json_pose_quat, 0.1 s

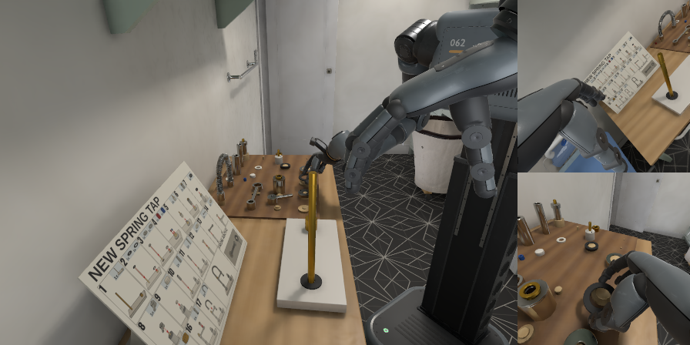R 303 -426 58, 41 -29 -86, -63 -77 -3, 34, tips 16 11 123, 26 79 125, 6 45 63, -13 42 57. L 699 213 421, 1 0 -100, -57 82 0, 96, tips 17 13 122, 29 -106 123, 6 -107 125, -18 -107 121. Base. Camera 983 374 570, -46 -78 -42, -85 53 -6
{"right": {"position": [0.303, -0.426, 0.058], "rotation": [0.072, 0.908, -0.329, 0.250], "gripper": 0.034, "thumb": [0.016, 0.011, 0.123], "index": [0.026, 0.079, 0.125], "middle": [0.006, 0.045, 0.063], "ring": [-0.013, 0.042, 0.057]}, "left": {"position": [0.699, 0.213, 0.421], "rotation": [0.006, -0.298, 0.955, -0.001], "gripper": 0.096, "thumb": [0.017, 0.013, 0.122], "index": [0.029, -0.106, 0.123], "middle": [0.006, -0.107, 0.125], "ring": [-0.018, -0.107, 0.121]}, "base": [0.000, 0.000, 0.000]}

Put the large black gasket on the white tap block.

{"right": {"position": [0.321, -0.406, 0.072], "rotation": [0.051, 0.930, -0.258, 0.255], "gripper": 0.019, "thumb": [0.018, 0.023, 0.122], "index": [0.026, 0.067, 0.123], "ring": [-0.013, 0.041, 0.057]}}
